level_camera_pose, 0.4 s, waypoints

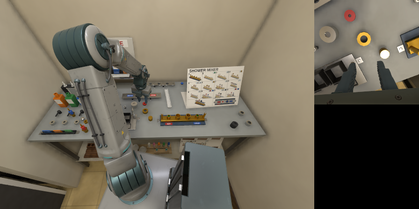R -94 579 542, 0 100 0, 95 0 -32, 38. Base. Head -77 49. Camera 737, 0 75 66, 100 0 0
R476645386500600500595500468038 B500500500 E500500

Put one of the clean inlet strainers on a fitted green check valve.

R441647390499600500590500456038
